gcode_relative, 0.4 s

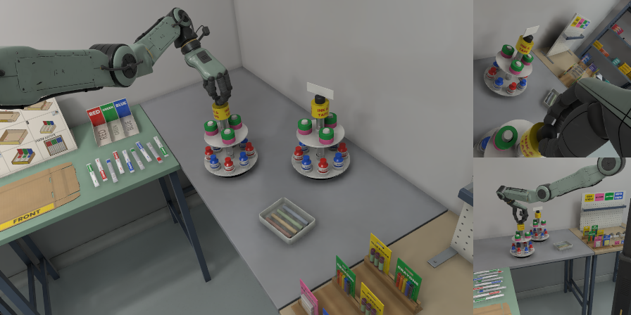R 758 22 293, -1 0 -100, -29 -96 0, 22, tips 20 35 149, 30 76 150, 7 75 150, -13 52 68. Base. Camera -107 -656 893, 63 47 -62, 50 -85 -14

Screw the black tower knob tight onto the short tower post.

G91 G1 X0.4 Y0.1 Z-2.1 A-0.1 B0.0 C5.4 S24.5
M100 (thumb) -3.9 -22.7 6.1
M100 (index) 1.1 11.1 3.0
M100 (middle) 0.0 8.9 3.0
